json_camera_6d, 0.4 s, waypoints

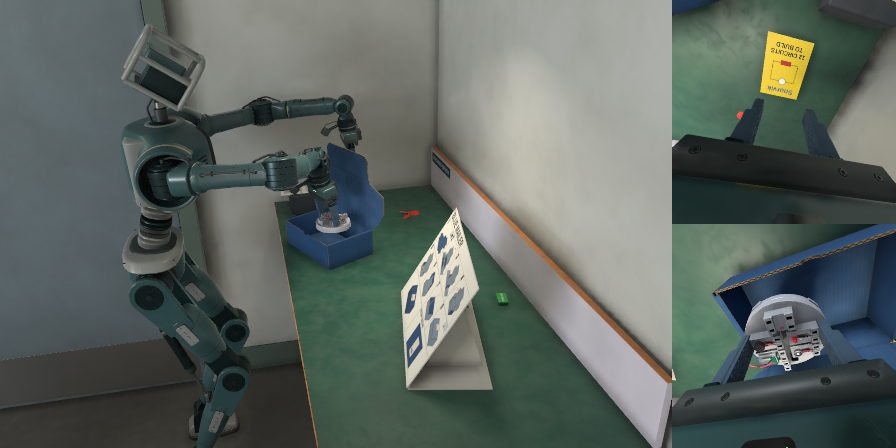R -22 -21 1970, 21 85 48, -50 -33 80, 81. L 58 -228 2251, 14 89 43, -15 -41 90, 50. Base. Camera 944, -6 -91 -42
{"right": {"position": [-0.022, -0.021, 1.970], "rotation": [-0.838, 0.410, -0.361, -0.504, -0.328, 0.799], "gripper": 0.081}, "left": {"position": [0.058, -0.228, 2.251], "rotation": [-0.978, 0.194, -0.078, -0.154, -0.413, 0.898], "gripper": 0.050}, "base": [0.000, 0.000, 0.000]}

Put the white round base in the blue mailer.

{"right": {"position": [-0.026, -0.030, 1.988], "rotation": [-0.809, 0.427, -0.404, -0.551, -0.312, 0.774], "gripper": 0.073}, "left": {"position": [0.058, -0.228, 2.251], "rotation": [-0.978, 0.194, -0.078, -0.154, -0.412, 0.898], "gripper": 0.050}, "base": [0.000, 0.000, 0.000]}
